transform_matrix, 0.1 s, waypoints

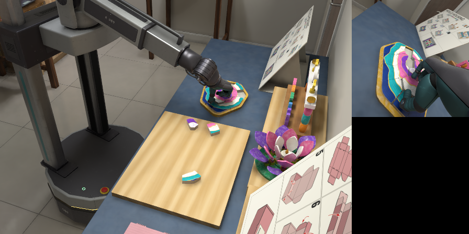R 638 144 825, -3 1 -100, 25 97 0, 14, tips 17 23 105, 17 71 105, 7 32 70, -8 29 65, -17 31 57. Base. Camera 1160 -957 1682, -44 65 -62, 83 56 0
matrix: -0.969 0.247 -0.029 0.638 0.246 0.969 0.012 0.144 0.031 0.005 -1.000 0.825; gripper: 0.014; thumb: 0.017 0.023 0.105; index: 0.017 0.071 0.105; middle: 0.007 0.032 0.070; ring: -0.008 0.029 0.065; little: -0.017 0.031 0.057
base: 0.000 0.000 0.000

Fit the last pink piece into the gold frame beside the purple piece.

matrix: -0.969 0.247 -0.028 0.638 0.247 0.969 0.012 0.145 0.030 0.005 -1.000 0.822; gripper: 0.000; thumb: 0.017 0.030 0.102; index: 0.018 0.064 0.103; ring: -0.008 0.029 0.064; little: -0.016 0.031 0.057
